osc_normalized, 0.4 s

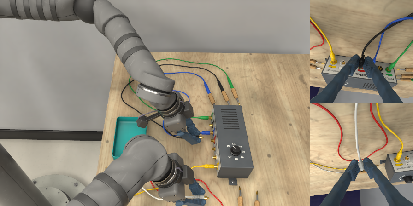R 709 -175 74, 53 0 -85, 0 100 0, 10. L 711 11 67, 47 0 -88, 0 100 0, 10. Camera 605 -450 811, -2 62 -79, 100 2 0

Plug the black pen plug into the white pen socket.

[0.000, 0.000, 0.000, 0.000, 0.000, 0.000, 1.00, 0.048, -0.177, -0.146, 0.000, 0.000, 0.000, 0.99]
